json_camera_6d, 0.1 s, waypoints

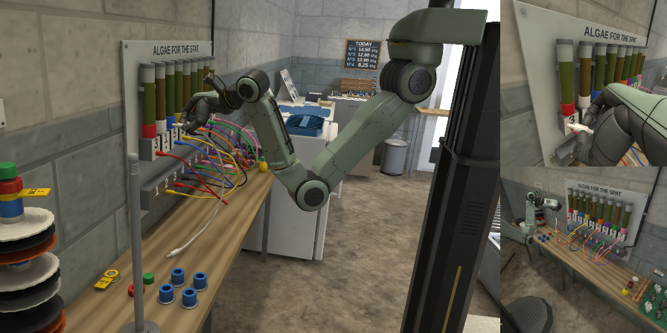R -196 -108 1140, -66 73 19, -31 -49 81, 2, tips 23 39 128, 25 67 131, 8 54 76, -14 52 67. Camera 1400, 5 -95 -31
{"arm": {"position": [-0.196, -0.108, 1.140], "rotation": [-0.684, -0.478, -0.551, -0.312, -0.491, 0.813], "gripper": 0.002, "thumb": [0.023, 0.039, 0.128], "index": [0.025, 0.067, 0.131], "middle": [0.008, 0.054, 0.076], "ring": [-0.014, 0.052, 0.067]}}

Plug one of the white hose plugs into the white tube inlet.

{"arm": {"position": [-0.182, -0.095, 1.204], "rotation": [-0.793, -0.475, -0.382, -0.097, -0.520, 0.849], "gripper": 0.000, "thumb": [0.024, 0.050, 0.123], "index": [0.026, 0.057, 0.125], "middle": [0.008, 0.054, 0.076], "ring": [-0.014, 0.052, 0.067]}}
